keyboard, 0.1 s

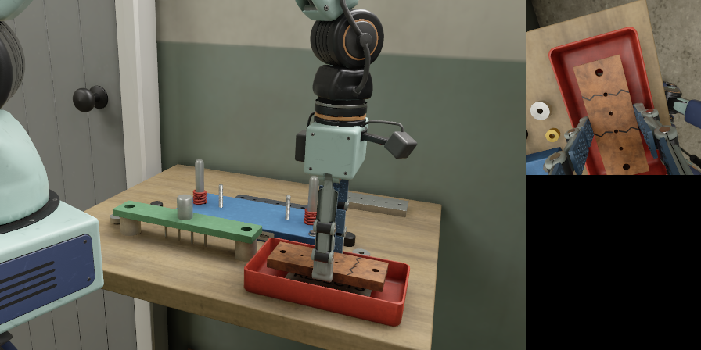R 99 299 574, 0 100 0, -35 0 -94, 55. Base. Camera 355, 1 31 95, 100 -3 0

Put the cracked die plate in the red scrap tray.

> f6 x10
